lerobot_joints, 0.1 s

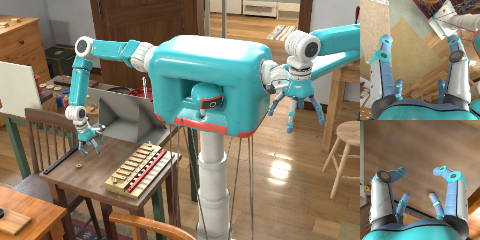R joints -33 90 -26 102 86 -45 24, 84 -574 94, -21 10 -97, 89 -39 -23, 72, tips 0 -43 123, 43 0 123, 0 42 123, -42 0 123. L joints 14 123 14 123 -48 94 -51, 269 379 559, 0 0 -100, 1 -100 0, 126, tips 0 73 123, 73 0 123, 0 -73 123, -73 0 123. Torso joints 631. Base. Camera 1318 573 1162, -76 -41 -50, -45 89 -6
{"right_j1.pos": -32.9, "right_j2.pos": 89.5, "right_j3.pos": -26.1, "right_j4.pos": 102.0, "right_j5.pos": 86.5, "right_j6.pos": -45.4, "right_j7.pos": 24.3, "right_grip.pos": 57, "right_thumb_x.pos": 0.0, "right_thumb_y.pos": -43.4, "right_thumb_z.pos": 123.3, "right_index_x.pos": 42.7, "right_index_y.pos": 0.0, "right_index_z.pos": 123.3, "right_middle_x.pos": 0.0, "right_middle_y.pos": 42.4, "right_middle_z.pos": 122.9, "right_ring_x.pos": -42.4, "right_ring_y.pos": 0.0, "right_ring_z.pos": 123.3, "left_j1.pos": 13.7, "left_j2.pos": 122.8, "left_j3.pos": 14.1, "left_j4.pos": 122.7, "left_j5.pos": -47.8, "left_j6.pos": 93.6, "left_j7.pos": -51.1, "left_grip.pos": 100, "left_thumb_x.pos": 0.0, "left_thumb_y.pos": 72.7, "left_thumb_z.pos": 123.1, "left_index_x.pos": 72.8, "left_index_y.pos": 0.0, "left_index_z.pos": 123.1, "left_middle_x.pos": 0.0, "left_middle_y.pos": -72.8, "left_middle_z.pos": 123.1, "left_ring_x.pos": -72.8, "left_ring_y.pos": 0.0, "left_ring_z.pos": 123.1, "t1.pos": 631.3, "forward.pos": 0.0, "left.pos": 0.0, "turn_left.pos": 0.0}

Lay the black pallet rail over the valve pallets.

{"right_j1.pos": -34.4, "right_j2.pos": 88.0, "right_j3.pos": -22.7, "right_j4.pos": 90.3, "right_j5.pos": 96.2, "right_j6.pos": -43.1, "right_j7.pos": 15.8, "right_grip.pos": 58, "right_thumb_x.pos": 0.0, "right_thumb_y.pos": -43.2, "right_thumb_z.pos": 123.3, "right_index_x.pos": 43.2, "right_index_y.pos": 0.0, "right_index_z.pos": 123.4, "right_middle_x.pos": 0.0, "right_middle_y.pos": 43.0, "right_middle_z.pos": 123.0, "right_ring_x.pos": -43.4, "right_ring_y.pos": 0.0, "right_ring_z.pos": 123.3, "left_j1.pos": 13.8, "left_j2.pos": 122.7, "left_j3.pos": 14.0, "left_j4.pos": 122.9, "left_j5.pos": -47.9, "left_j6.pos": 93.5, "left_j7.pos": -51.0, "left_grip.pos": 100, "left_thumb_x.pos": 0.0, "left_thumb_y.pos": 72.7, "left_thumb_z.pos": 123.1, "left_index_x.pos": 72.8, "left_index_y.pos": 0.0, "left_index_z.pos": 123.1, "left_middle_x.pos": 0.0, "left_middle_y.pos": -72.8, "left_middle_z.pos": 123.1, "left_ring_x.pos": -72.8, "left_ring_y.pos": 0.0, "left_ring_z.pos": 123.1, "t1.pos": 632.4, "forward.pos": 0.2, "left.pos": 0.0, "turn_left.pos": 0.0}
